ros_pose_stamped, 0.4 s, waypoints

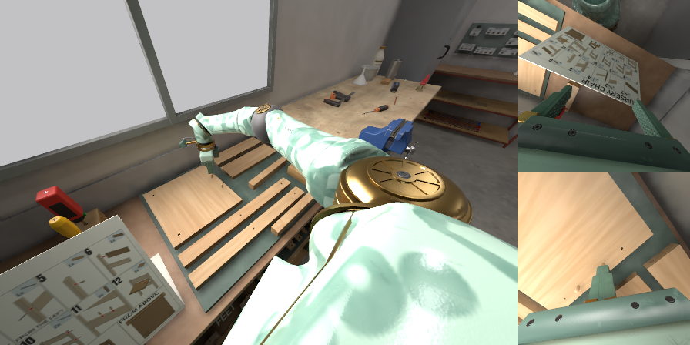R 615 -415 75, 4 4 -100, 73 -68 0, 0. L 495 176 402, 0 0 -100, 0 100 0, 110. Base. Head -56 42. Camera 127 -69 574, 41 -61 -67, -83 -56 0
right_pose: {position: {x: 0.6146, y: -0.4146, z: 0.0746}, orientation: {x: -0.916, y: -0.400, z: -0.027, w: 0.010}}
right_gripper: {position: 0.0000}
left_pose: {position: {x: 0.4945, y: 0.1762, z: 0.4019}, orientation: {x: 0.000, y: 1.000, z: -0.001, w: 0.001}}
left_gripper: {position: 0.1100}
base: {forward: 0.0000, left: 0.0000, turn_left: 0.000}
head: {pan: -0.977, tilt: 0.739}

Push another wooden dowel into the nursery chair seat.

right_pose: {position: {x: 0.6149, y: -0.4138, z: 0.0597}, orientation: {x: -0.916, y: -0.400, z: -0.027, w: 0.011}}
right_gripper: {position: 0.0003}
left_pose: {position: {x: 0.4944, y: 0.1763, z: 0.4019}, orientation: {x: 0.000, y: 1.000, z: 0.000, w: 0.001}}
